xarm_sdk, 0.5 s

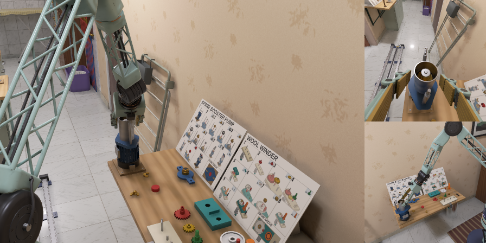R 940 171 241, 59 39 -71, 56 -83 1, 86. Base. Camera -425 -557 913, 87 29 -40, 32 -95 0
arm.set_servo_cartesian([939.5, 171.0, 240.9, 179.5, -44.9, 34.6])
arm.set_gripper_position(417)
base.move(0.0, 0.0, 0.0)

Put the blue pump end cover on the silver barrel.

arm.set_servo_cartesian([879.2, 78.9, 246.0, 180.0, -45.0, 34.5])
arm.set_gripper_position(267)
base.move(-0.1, -0.1, 0.0)
